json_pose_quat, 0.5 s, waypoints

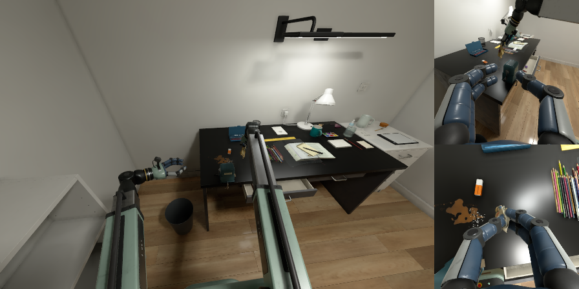R 842 -305 916, 48 -9 -87, -10 -99 5, 0, tips 0 -7 146, 12 6 148, -12 5 147. L 608 111 997, 44 -88 -17, -89 -45 0, 30, tips 0 24 146, 12 -23 146, -12 -23 146. Camera 47 -10 1535, 80 -9 -60, -11 -99 0
{"right": {"position": [0.842, -0.305, 0.916], "rotation": [0.038, 0.967, -0.040, 0.247], "gripper": 0.000, "thumb": [0.000, -0.007, 0.146], "index": [0.012, 0.006, 0.148], "middle": [-0.012, 0.005, 0.147]}, "left": {"position": [0.608, 0.111, 0.997], "rotation": [0.336, 0.651, -0.403, 0.548], "gripper": 0.030, "thumb": [0.000, 0.024, 0.146], "index": [0.012, -0.023, 0.146], "middle": [-0.012, -0.023, 0.146]}}

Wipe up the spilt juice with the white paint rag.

{"right": {"position": [0.855, -0.232, 0.850], "rotation": [0.022, 0.963, -0.081, 0.257], "thumb": [0.000, 0.005, 0.141], "index": [0.012, -0.005, 0.143], "middle": [-0.012, -0.003, 0.143]}, "left": {"thumb": [0.000, 0.025, 0.145]}}
